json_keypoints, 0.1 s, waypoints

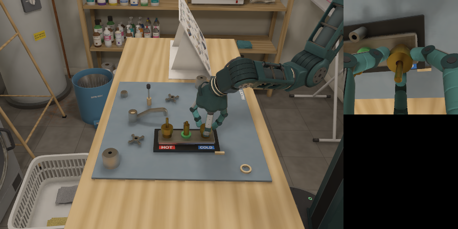R 463 244 70, 7 -3 -100, -91 40 -8, 33, tips 0 -26 152, 21 12 152, -21 12 152. Base. Camera 390 1001 680, 19 -78 -60, -97 -25 1
{"arm": {"points": [454.0, 248.0, 189.4, 487.1, 233.1, 71.9, 438.7, 254.6, 67.6], "thumb": [0.0, -26.4, 152.0], "index": [20.8, 12.0, 151.5], "middle": [-21.0, 12.1, 151.6]}, "base": [0.0, 0.0, 0.000]}

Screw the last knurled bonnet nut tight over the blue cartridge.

{"arm": {"points": [457.8, 251.4, 190.2, 476.6, 228.1, 72.3, 452.1, 258.3, 68.9], "thumb": [0.0, -14.5, 147.5], "index": [6.8, 3.8, 144.6], "middle": [-7.3, 3.9, 144.9]}}
